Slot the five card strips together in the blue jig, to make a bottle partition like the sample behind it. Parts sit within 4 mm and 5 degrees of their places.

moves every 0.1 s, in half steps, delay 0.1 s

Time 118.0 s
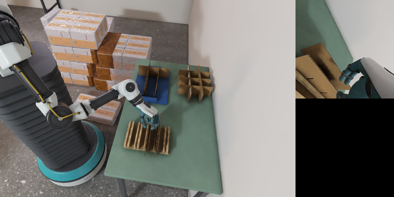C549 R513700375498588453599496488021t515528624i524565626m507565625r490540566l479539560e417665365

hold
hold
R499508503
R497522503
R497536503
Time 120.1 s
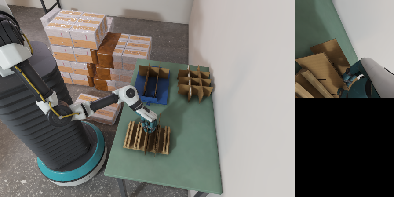C549 R513711375498588453599495488002t515535624i524552625m507552625r490540566l479539560e415668370

Rt500505498i499497498m499498498r500501498l500500499
Rt501509496i498495497m499496497r500500497l500500497
R498496501t501510496
R498484501t501510497i499495498m500496498r500500497l501500497
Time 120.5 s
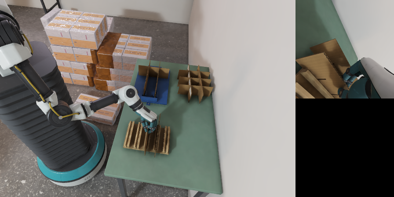C549 R513711375498588453599495488000t515537623i523551625m506551624r490540564l479539558e415668370

R498470501r500500497l501501498
R498452501r500500497l501501498
R498442501r500500497l500500498
R498446501
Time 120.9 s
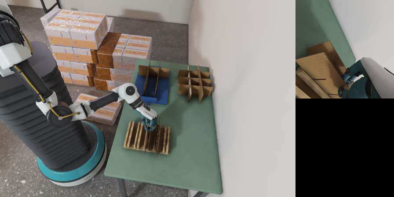C549 R513705375499588453599495488000t515537624i524551625m506551625r491540561l479540555e416667368

R499460503r500500497l500500498
R499478503
hold
R498496501i498495498r499501499l500501498
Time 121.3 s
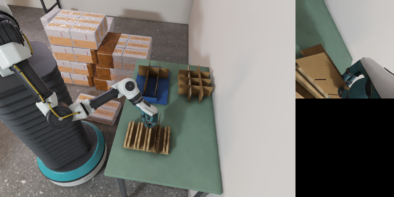C549 R513699375498588453599495488000t515537624i524551625m506551625r491540558l479540553e417665366

hold
hold
R501488517r500501499l500501499
R504478538
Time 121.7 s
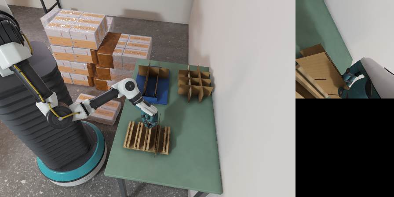C549 R513699375498588453599495488000t515537624i523551625m506551625r490541557l479541551e417665365

R508464567
R511454585501500502500r500502499
R512450595499494503500
R510450596499486503500
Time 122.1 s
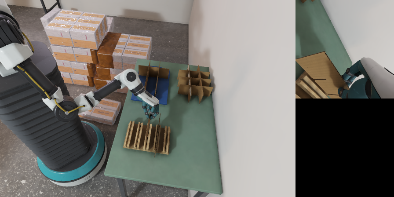C549 R514692387498588453599496488000t515537624i523551625m506551625r490542556l478542551e420668376

R506458587498474501500
R505464579500464500500
R502474574500460500500
R501482572500458500500
